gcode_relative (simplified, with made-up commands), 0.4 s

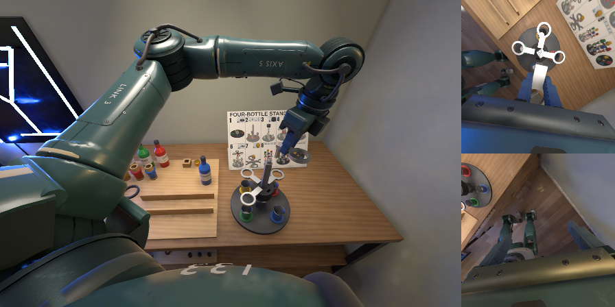R 309 -278 460, 0 0 -100, 0 -100 0, 110. L 464 73 343, 5 17 -98, 95 -32 -1, 21. Base. Head 30 40. Camera 103 42 596, 66 38 -64, 50 -87 0

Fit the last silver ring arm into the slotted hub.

T2 G91 G1 X-0.3 Y-0.5 Z-94.7 A0.0 B0.0 C0.0 S15.3
